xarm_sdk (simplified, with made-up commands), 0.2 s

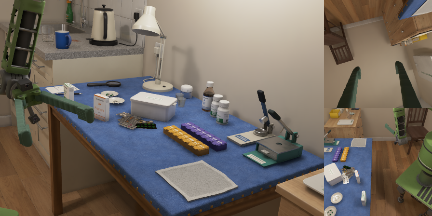R 586 -8 240, 78 -62 -7, 62 77 16, 140. Camera 977 -770 596, -18 92 -34, 98 21 6
arm.set_servo_cartesian([585.7, -8.4, 239.8, 113.9, 80.1, 75.2])
arm.set_gripper_position(850)

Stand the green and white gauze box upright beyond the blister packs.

arm.set_gripper_position(607)
